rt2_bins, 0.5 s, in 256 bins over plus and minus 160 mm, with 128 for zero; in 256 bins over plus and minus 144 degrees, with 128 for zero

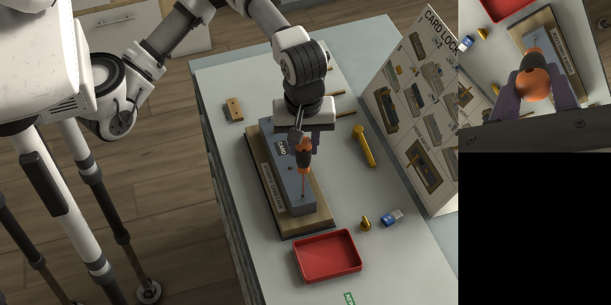R 608 -213 1126, 0 1 -100, -97 25 0, 31. Base. Camera 374 -911 2013, 8 64 -77, 97 -24 -10

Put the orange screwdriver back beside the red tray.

0 116 108 131 123 125 103 202 128 128 128
